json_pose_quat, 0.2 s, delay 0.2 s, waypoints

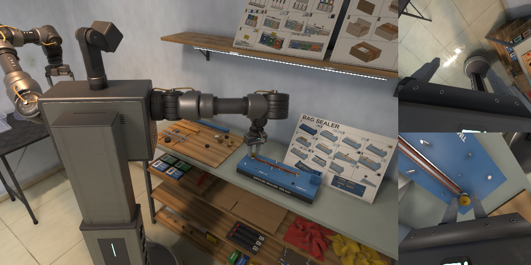R 245 -644 85, 1 0 -100, -31 95 0, 31. L 534 381 358, 0 0 -100, 0 -100 0, 110. Base. Camera -819 -331 864, 86 -2 -52, -3 -100 -1
{"right": {"position": [0.245, -0.644, 0.085], "rotation": [0.003, -0.155, 0.988, 0.001], "gripper": 0.031}, "left": {"position": [0.534, 0.381, 0.358], "rotation": [0.000, 1.000, 0.000, 0.000], "gripper": 0.110}, "base": [0.000, 0.000, 0.000]}

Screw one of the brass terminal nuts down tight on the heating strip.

{"right": {"position": [0.244, -0.644, 0.085], "rotation": [0.004, -0.152, 0.988, 0.002], "gripper": 0.013}, "base": [0.000, 0.000, -0.001]}
